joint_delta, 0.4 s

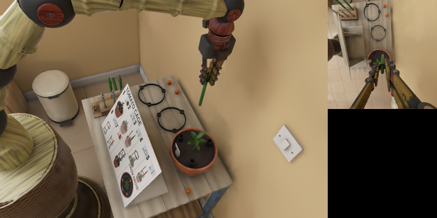R joints 28 29 11 66 1 74 87, 648 -323 1168, 0 1 -100, 91 -42 -1, 16. Torso joints 250. Base. Camera 104 -633 1838, 42 39 -82, 72 -70 4

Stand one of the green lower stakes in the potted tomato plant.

R551567517467497445449484 B500500500
